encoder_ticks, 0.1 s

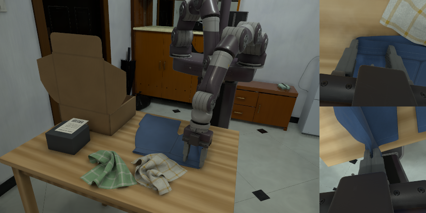R joints -43 33 29 99 0 20 44, 325 58 95, -1 -1 -100, -1 -100 1, 4. L joints -9 71 12 57 -2 31 10, 599 106 16, 15 0 -99, -2 -100 0, 52. Torso joints 743. Base. Camera 1231 273 510, -82 -41 -41, -46 89 4
1557,2420,2381,3173,2044,2273,2548,4,1942,2853,2185,2701,2021,2405,2165,52,743,0,0,2048

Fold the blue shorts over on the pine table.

1558,2421,2380,3172,2045,2275,2546,0,1940,2863,2184,2694,2017,2405,2169,52,742,0,0,2048
